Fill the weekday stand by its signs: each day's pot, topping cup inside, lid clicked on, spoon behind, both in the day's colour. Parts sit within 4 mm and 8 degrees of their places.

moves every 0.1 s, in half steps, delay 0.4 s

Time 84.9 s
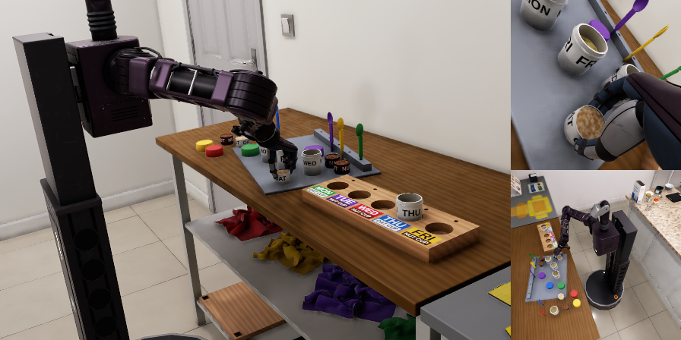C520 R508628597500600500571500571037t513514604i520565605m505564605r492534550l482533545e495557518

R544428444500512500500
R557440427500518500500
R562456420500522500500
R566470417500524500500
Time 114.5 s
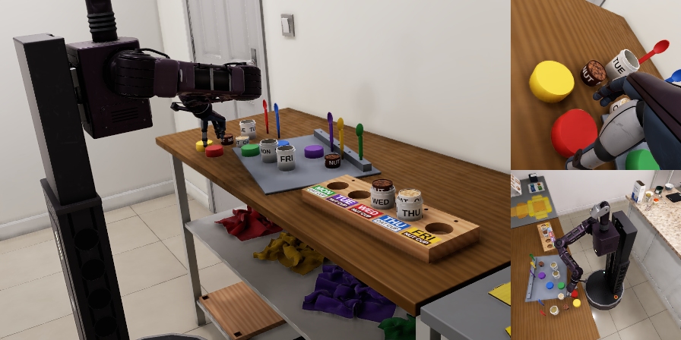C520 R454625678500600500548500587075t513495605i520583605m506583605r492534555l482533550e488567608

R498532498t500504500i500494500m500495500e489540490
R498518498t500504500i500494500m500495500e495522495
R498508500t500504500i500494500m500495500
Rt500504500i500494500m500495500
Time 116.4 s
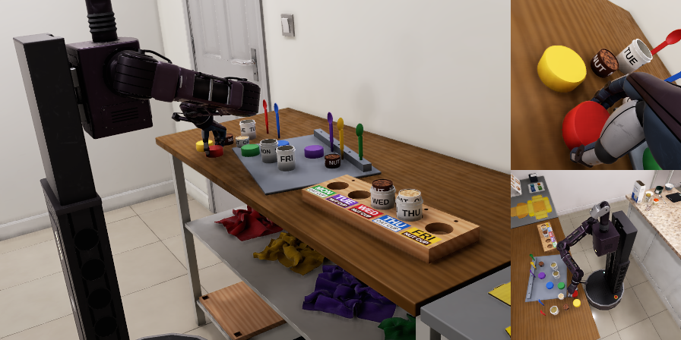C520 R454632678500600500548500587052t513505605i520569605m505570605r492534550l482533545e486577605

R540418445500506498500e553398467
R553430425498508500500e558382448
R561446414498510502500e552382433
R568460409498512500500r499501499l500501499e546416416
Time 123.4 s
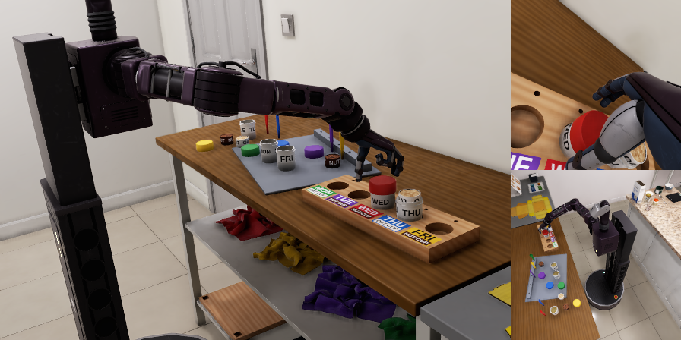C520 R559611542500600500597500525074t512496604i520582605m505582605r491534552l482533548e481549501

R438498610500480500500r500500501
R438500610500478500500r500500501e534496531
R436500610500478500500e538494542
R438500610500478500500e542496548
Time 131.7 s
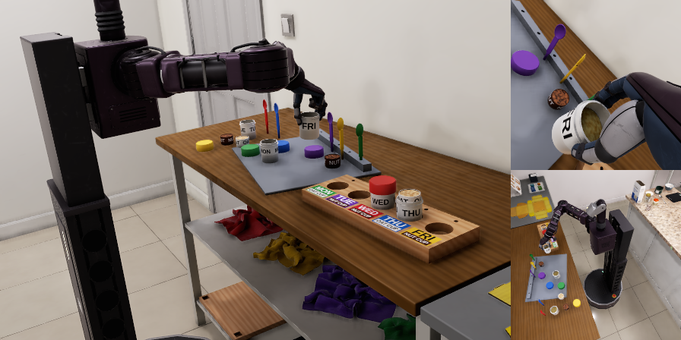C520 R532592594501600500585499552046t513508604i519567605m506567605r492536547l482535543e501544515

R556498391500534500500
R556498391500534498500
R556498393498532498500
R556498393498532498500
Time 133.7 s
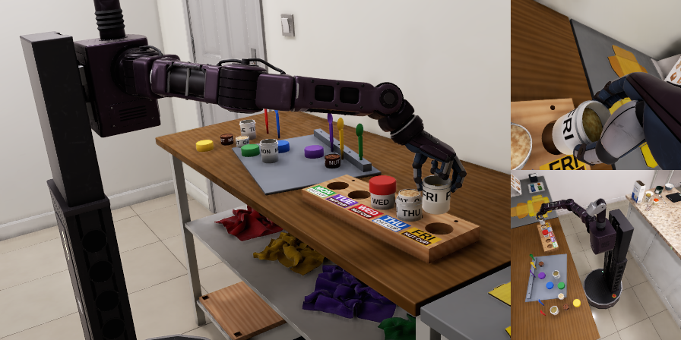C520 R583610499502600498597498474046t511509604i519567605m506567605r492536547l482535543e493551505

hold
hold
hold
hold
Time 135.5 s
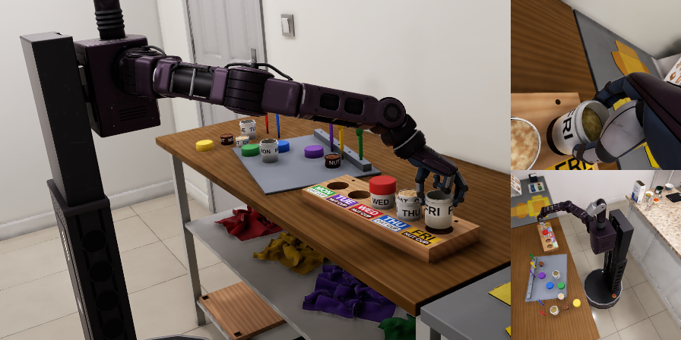C520 R584615500501600492596497474046t512509605i519567605m506567605r492536547l482535543e496553508

R497512504
R498508502
hold
hold
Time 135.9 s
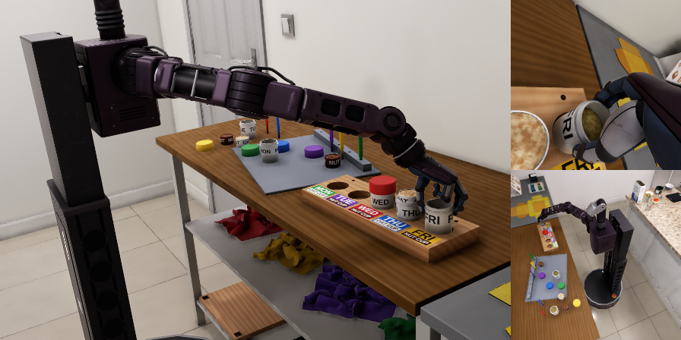C520 R584619500501600492596497474046t512509605i519567605m506567605r492536547l482535543e497555509

hold
R496500501t501508500i499496500m500496499
Rt501500500i500499500m500499500
Rt500498500i500502500m500502500
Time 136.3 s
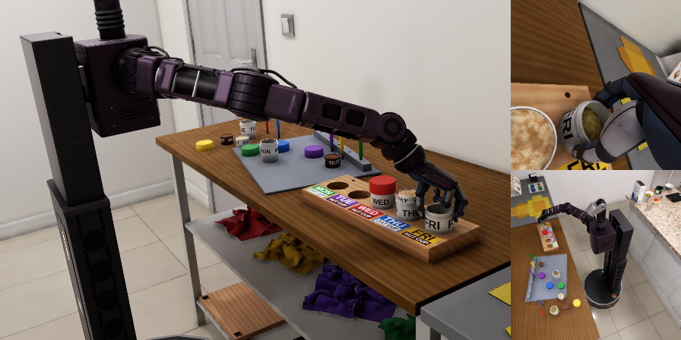C520 R584621500501600492596497474046t512509605i519567605m506567605r492536547l482535543e497555510

R497494504t500496500i500504500m500504500
R497484504t500491500i500511500m500511500r500500501l500500501
R498470502i500510500m500510500r500499504l501498502
R495450503t500496500i500506500r500499503l500498504
R494430511m500502500r500499505l500499503
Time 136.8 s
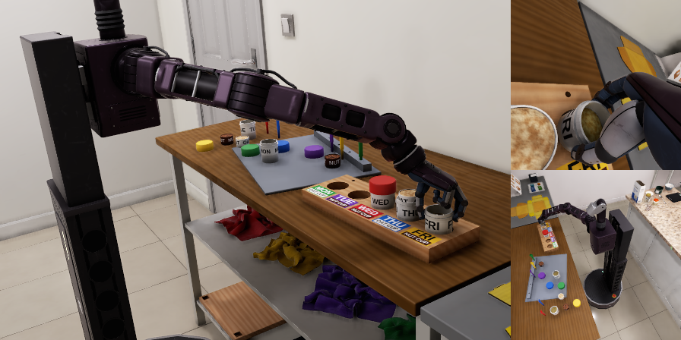C520 R584621500501600492596497474050t513506605i520569605m506569605r492536547l482535543e497556510

R487414533t500501500r500499504
R480410556500498500500r500499504l500501503
R473420579
R466436594502498500500l501500503
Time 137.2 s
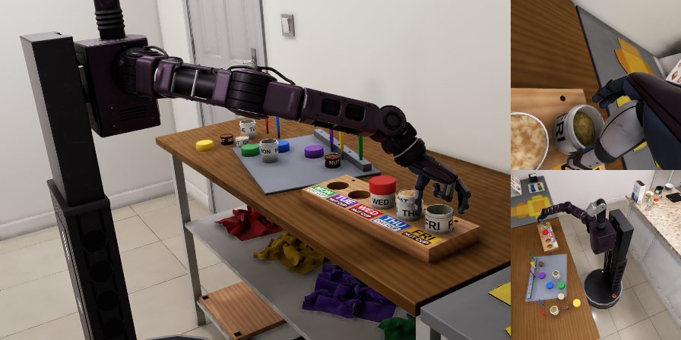C520 R584614500501600492596497474068t513499605i520579605m506579605r492535551l482533546e495552507

R464452608
R464466614502498500500
R463478618502498502500
R461486618504498503500
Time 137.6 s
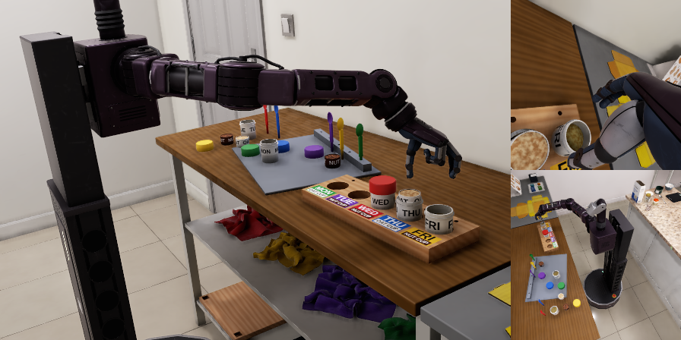C520 R580598512502600492597496474067t513499605i520579605m506579605r492534555l482534549e491547502

R461490616504498503500
R461494616504496501500
R463496616
R461500618504496501500
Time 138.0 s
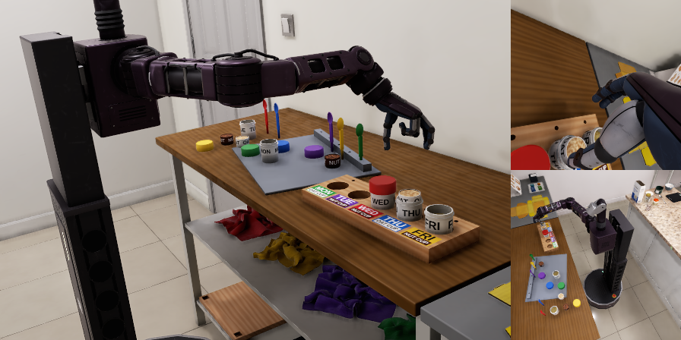C520 R573592534502600493597497475067t513499605i520579605m506579605r492534555l483533550e493546504

R461500618
R461500620504498503500e537454566
R461498618504498503500e533412577
R461496616e530408589
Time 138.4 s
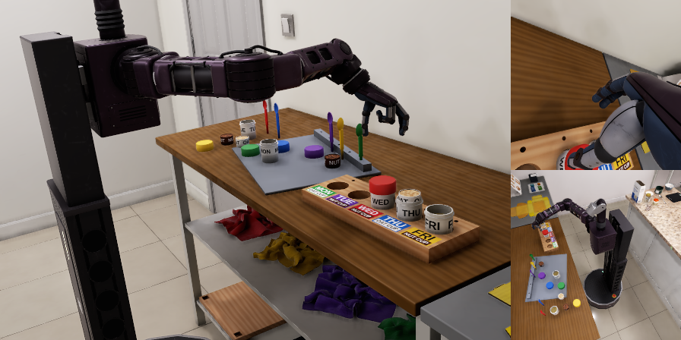C520 R565591556502600495597497477067t513499605i520579605m506579605r492534555l483533550e499546512

R459496615502498500500e525426596
R461500616502496500500e520448598
R463498616e514456601
R461502616502498502500e511470609
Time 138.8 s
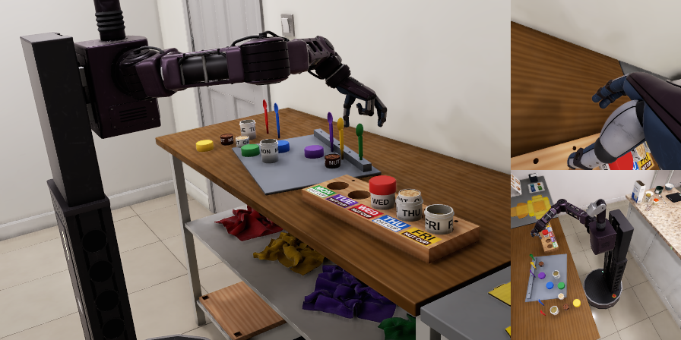C520 R558591580501600498598499479067t513499605i520579605m506579605r492534555l483533550e506533527

R462520608e508490600
R466544594502498500500e509516590
R476576567
R486600542
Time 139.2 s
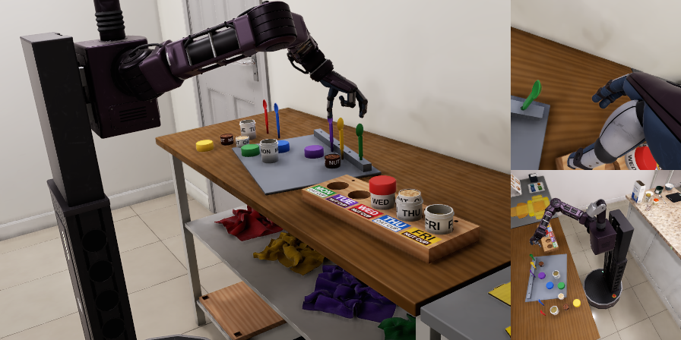C520 R551591602501600499598499480067t513499605i520579605m506579605r492534555l483533550e509524548

R491606519
R495594509
R495572503
R496550501
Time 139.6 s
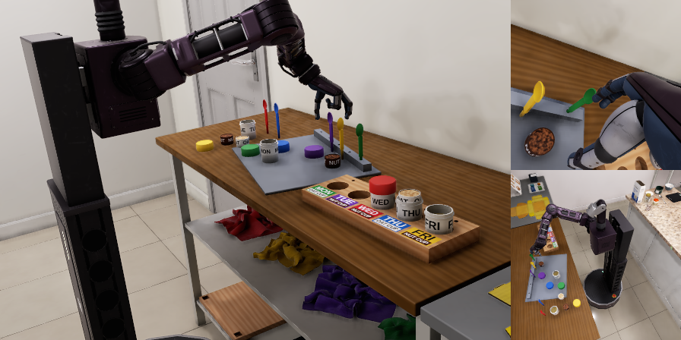C520 R545602619500600499598500481067t513499605i520579605m506579605r492534555l483533550e511531564

R498526502
hold
R498500500
hold
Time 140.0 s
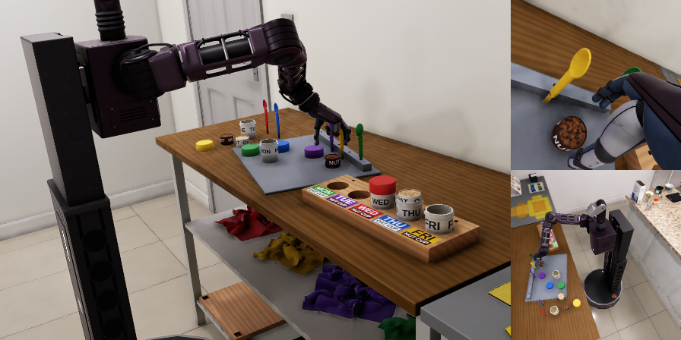C520 R544619621500600500598500481067t513499605i520579605m506579605r492534555l483533550e512540568

hold
hold
hold
R498498500
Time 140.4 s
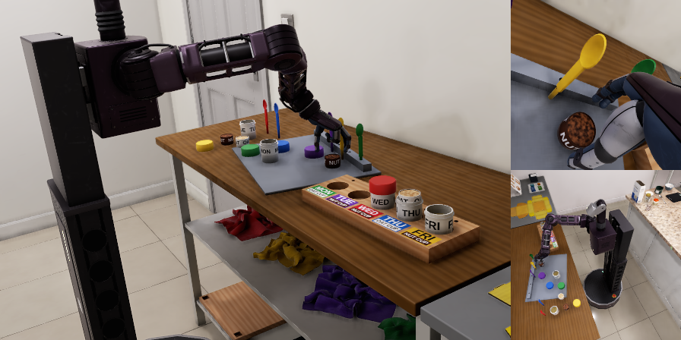C520 R544622621500600500598500481067t513499605i520579605m506579605r492534555l483533550e512541568

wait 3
R498508502t500504500i500496500m500495500
R498516502
R498518500t500504500i500496500m500495500
R498516500t500504500i500496500m500495500
R498514500t500504500i500496500m500495500
R498512502t500504500i500496500m500495500
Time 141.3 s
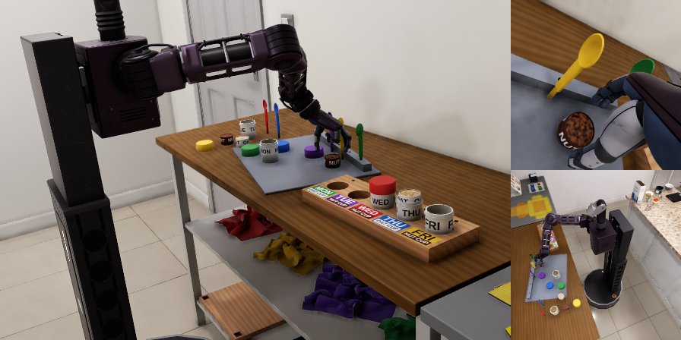C520 R545623621500600500598500481063t513501605i520577606m506577605r492534555l483533550e512542568

R498510502t500504500i500496500m500495500
R498510502t500504500i500496500m500495500
Rt500504500i500495500m500495500
Rt500504500i500495500m500495500
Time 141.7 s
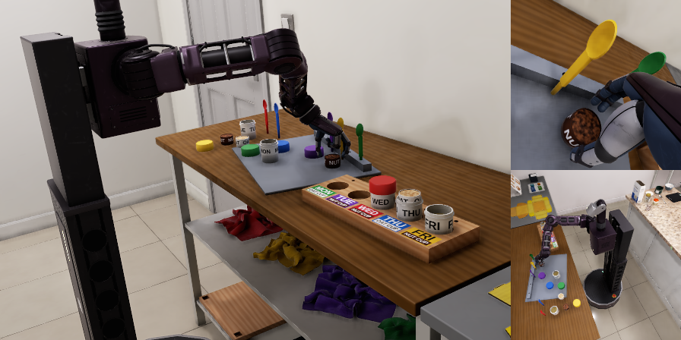C520 R545626620500600500598500481053t513506605i520572605m506571605r492534555l483533550e512544569

Rt500504500i500495500m500495500
Rt500499500i500495500m500500499
Ri500495500
Rt500502500i500499500m500498500
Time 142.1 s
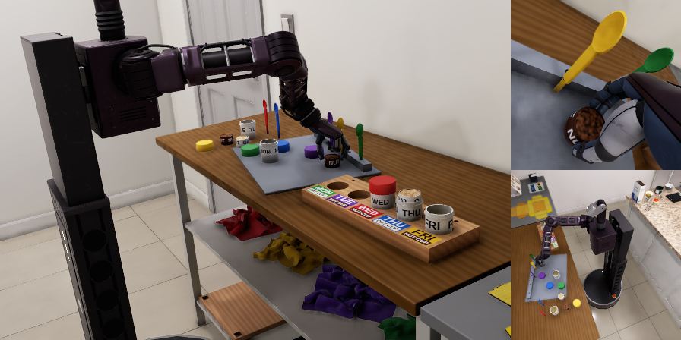C520 R545628621500600500598500481042t513510605i520566606m506564606r492534555l483533550e512546569

Rt500509499i500498499m500495499r500500499l500500499
Rt501514498i500497499m500493499r500500497l500500498
Rt501512499i500496499m500495499
Rt501511499i499494499m499494499l500500498
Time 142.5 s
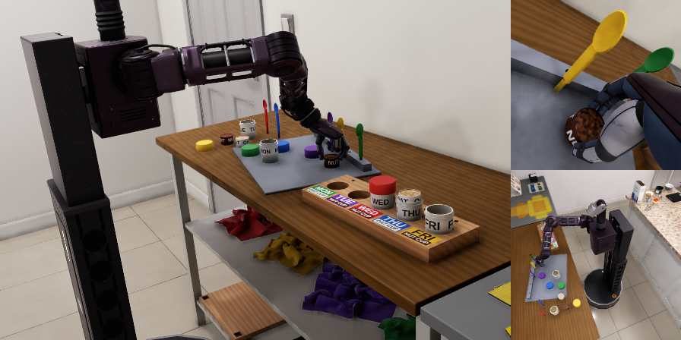C520 R545628621500600500598500481041t513509605i520562606m506564605r492534555l483533550e512545569

Rm499493498r500500498l500500498
Rr500500498
Rt500512498r500500498l500500498
R496488499r500500498
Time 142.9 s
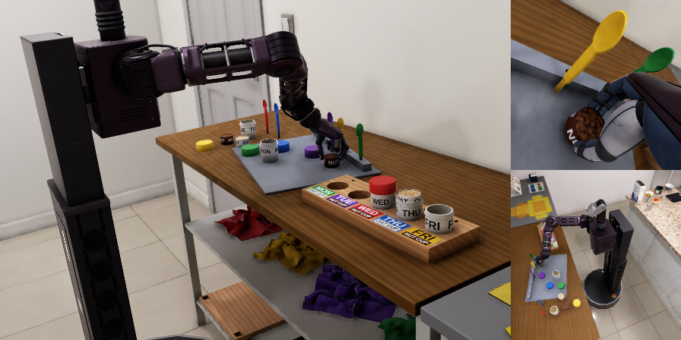C520 R545628621500600500598500481038t513512604i520563605m506563605r492534553l482533548e512545569

R496470499r500500498l500501498
R497446495t500513498r500501498
R498422488l500501498
R498408469
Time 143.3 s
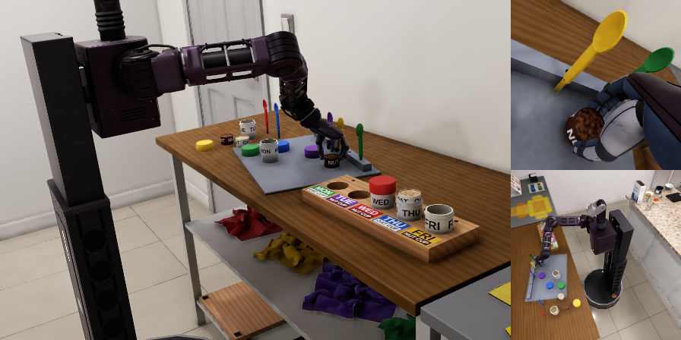C520 R545628621500600500598500481038t513512604i519562605m505562605r492533551l482533546e512545569

R500406445
R501420419500502500500i500494499r499501499
R504440398
R508464386
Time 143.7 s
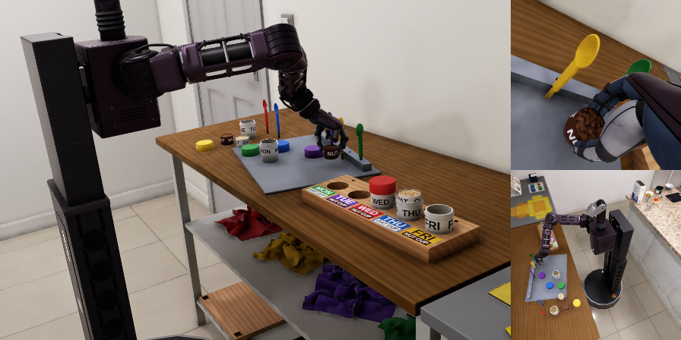C520 R545616619500600500598500481037t513512604i519562605m505562605r492534548l482535544e512536563

R511484382
R513494381498502500500
R517498381498504500500
R521498382
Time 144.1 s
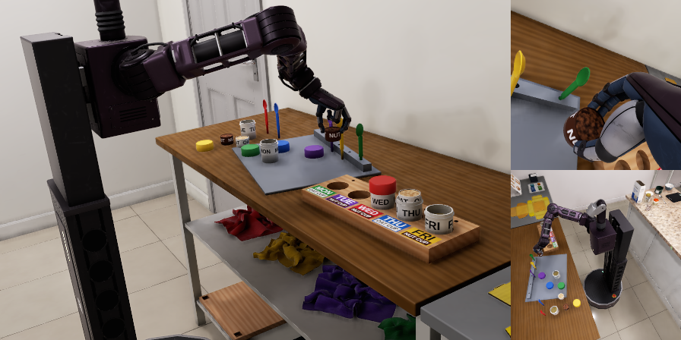C520 R546602602501600500598499480037t513512604i520562605m505562605r491535548l482535543e510529543

R523500382e452540400
R527500381500502500500e445552401
R533500381498504500500e447550418
R537498384498504500500e451546434
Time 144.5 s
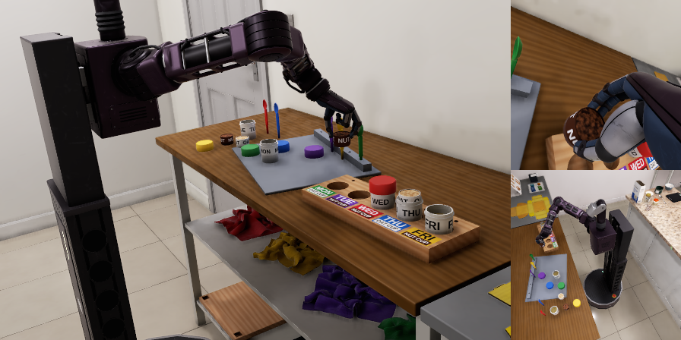C520 R549601578500600500598499479037t513512604i520562605m505562605r491535548l482535543e503532521

R540498387e453534447
R542498387500502498500
R546500387498502498500
R548502390498504500500
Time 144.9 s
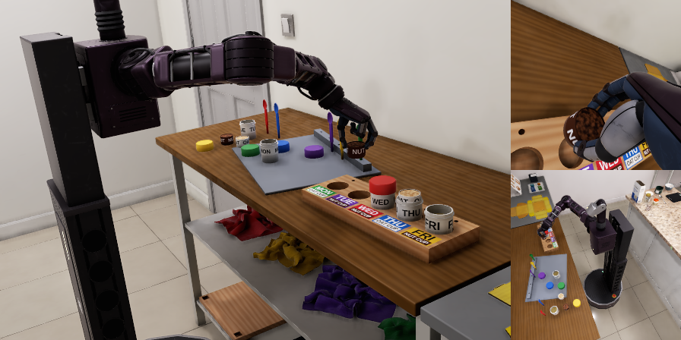C520 R555601555500600500597500478037t513512604i520562605m505562605r491535548l482535543e493541505

R552504392
R555504397
R559506397498502498500
R558512403
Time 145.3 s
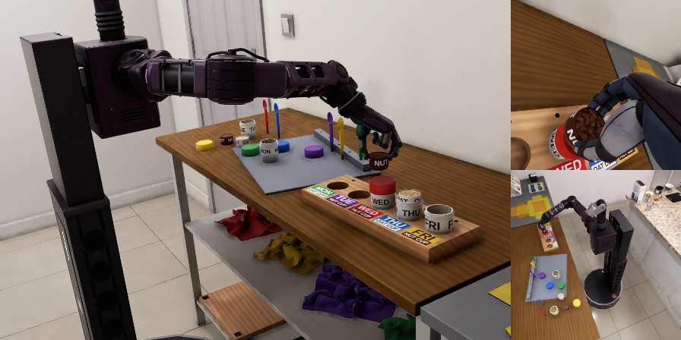C520 R565601532500600499597499476037t513512604i520562605m505562605r491535548l482535543e487545498

R552516417
R541520439
R527524463
R512524484
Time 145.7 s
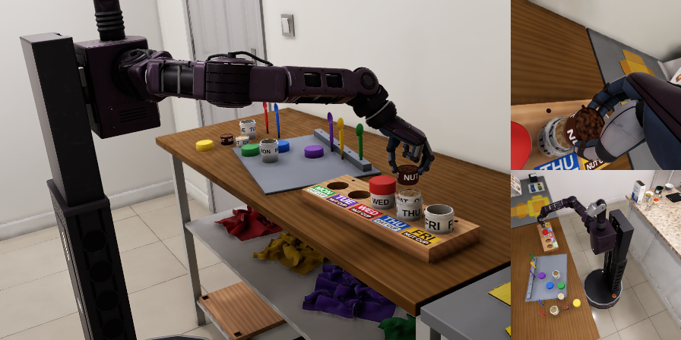C520 R576602511500600499597500474037t513512604i520562605m505562605r491535548l482535543e489546501

hold
hold
R497498504
hold
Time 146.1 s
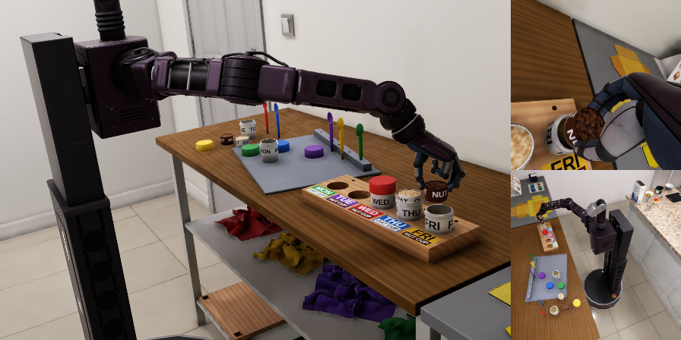C520 R584607499500600499597499474037t513512604i520562605m505562605r491535548l482535543e495548507

hold
hold
hold
R495498503
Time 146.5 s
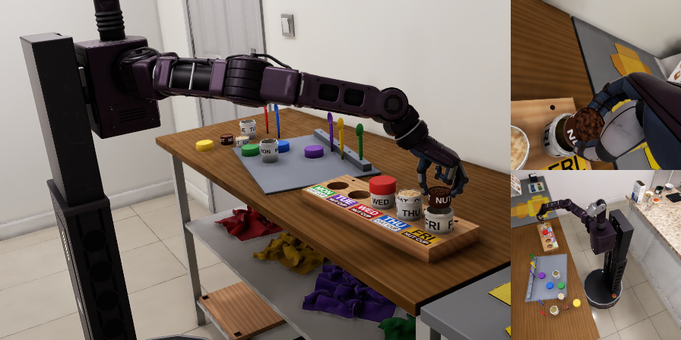C520 R584608499501600499597499474037t513512604i520562605m505562605r491535548l482535543e496548507

hold
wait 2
R497506504
R497514506498500500500
R497522506
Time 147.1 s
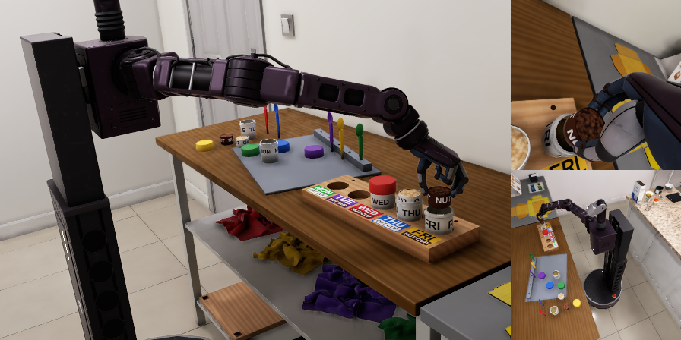C520 R584608499501600499597499474037t513512604i520562605m505562605r491535547l482535543e495548507

R497522504
R498520502
R498514502i498494499m501493498r500501499
R497512504
R497508504
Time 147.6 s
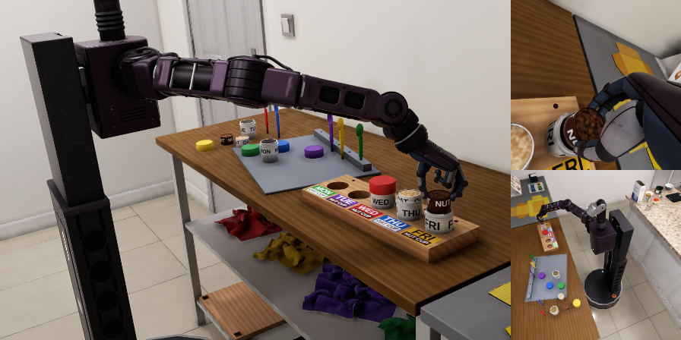C520 R584612500501600498597499474037t513512604i520562605m505562605r491535548l482535543e496549508

hold
R496500501
hold
hold
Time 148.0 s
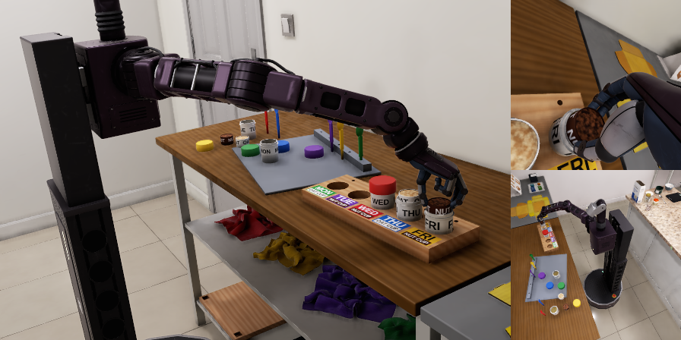C520 R584615500501600498597499474037t513512604i519562605m506562605r491536547l482535543e497550509

hold
Rt500506499i500497499m500497499
R498500502t499500500i500499500m500499500
R498498502t500498500i500502500m500502500
R498494502t500497500i500505500m500504500
R496484501t500491500i500513500m500513500r500500501l500500501
